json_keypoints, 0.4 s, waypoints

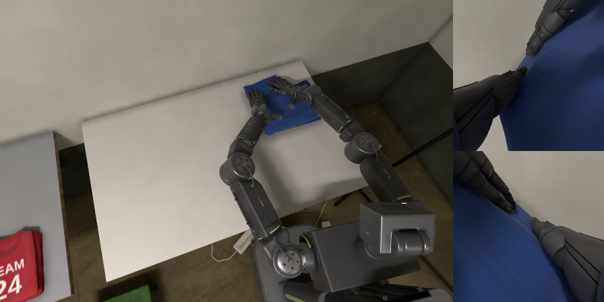R 767 -10 8, 17 16 -97, 90 37 22, 25, tips 47 87 62, 23 120 81, 4 129 85, -15 121 81, -34 103 71. L 721 107 10, 20 -3 -98, -97 16 -20, 25, tips 47 -87 63, 22 -121 81, 4 -129 85, -15 -122 82, -34 -103 72. Base. Camera 87 400 1080, 39 -9 -92, -21 -98 1
{"right": {"points": [747.0, -28.9, 124.6, 747.2, -18.0, 3.0, 787.8, -1.2, 12.9], "thumb": [46.5, 87.0, 62.1], "index": [22.8, 120.4, 80.8], "middle": [4.0, 128.8, 84.8], "ring": [-14.7, 121.5, 81.3], "little": [-33.6, 103.2, 71.2]}, "left": {"points": [698.0, 110.2, 127.6, 699.7, 110.5, 5.5, 743.2, 103.3, 14.4], "thumb": [46.7, -87.1, 62.7], "index": [22.5, -120.6, 80.9], "middle": [3.7, -128.7, 85.5], "ring": [-14.9, -121.5, 81.9], "little": [-33.8, -103.1, 71.5]}, "base": [0.0, 0.0, 0.000]}

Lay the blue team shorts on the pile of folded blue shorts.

{"right": {"points": [725.0, -33.1, 122.9, 725.2, -22.0, 1.4, 765.5, -5.3, 11.2], "thumb": [46.5, 86.9, 62.2], "index": [21.8, 120.6, 81.6], "middle": [3.4, 128.6, 86.8], "ring": [-14.7, 121.3, 81.5], "little": [-33.5, 102.7, 71.7]}, "left": {"points": [698.7, 109.8, 125.9, 700.2, 110.1, 4.0, 741.9, 103.2, 12.1], "thumb": [47.0, -86.9, 63.0], "index": [22.4, -119.4, 81.9], "middle": [4.6, -125.4, 89.5], "ring": [-14.9, -121.2, 83.0], "little": [-33.8, -103.1, 71.6]}}
